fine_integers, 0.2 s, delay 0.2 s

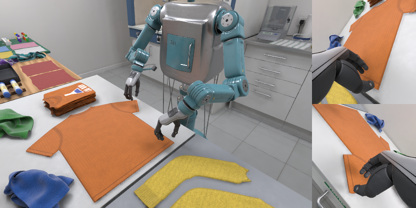R 436 -55 864, 0 0 -100, 98 21 0, 32, tips 15 23 124, 21 70 126, 4 70 125. L 531 292 864, 0 0 -100, -82 57 0, 32, tips 15 -24 124, 21 -70 126, 4 -71 125. Base. Camera 941 654 1364, -58 -61 -54, -72 69 0
43557,-5529,86432,19677,24474,-20,3166,1470,2341,12431,2106,7002,12554,419,7012,12512,53058,29186,86447,14477,-27853,62,3193,1495,-2352,12433,2107,-7027,12552,427,-7063,12540,0,0,0

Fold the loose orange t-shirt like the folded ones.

43720,-5498,86053,19626,24512,-23,3226,1472,2316,12433,2103,7062,12579,420,7074,12551,53211,29212,86052,14495,-27846,54,3223,1488,-2329,12435,2103,-7065,12578,429,-7083,12547,-4,13,0
